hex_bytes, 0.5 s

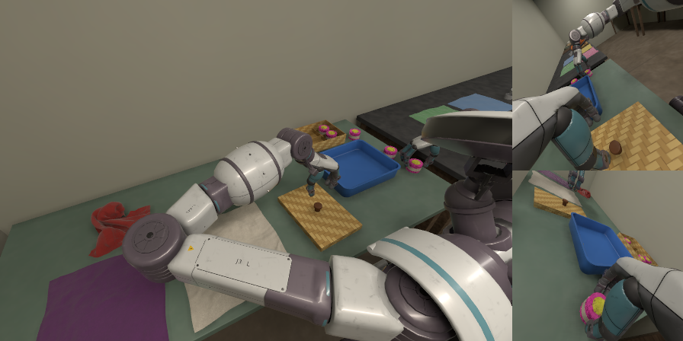R 685 730 863, 1 100 1, -97 0 25, 54, tips 21 19 153, 30 93 155, 6 92 154. L 201 631 628, 0 100 0, -89 0 -46, 62, tips 21 -17 153, 30 -99 155, 6 -99 155. Base. Camera 773, -4 65 76, 100 5 0

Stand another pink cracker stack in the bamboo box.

800800800800800800B197FF8717F47FB7AC7F67FF7FE7F78008008008008008007A2800800800800800800800800800800800800
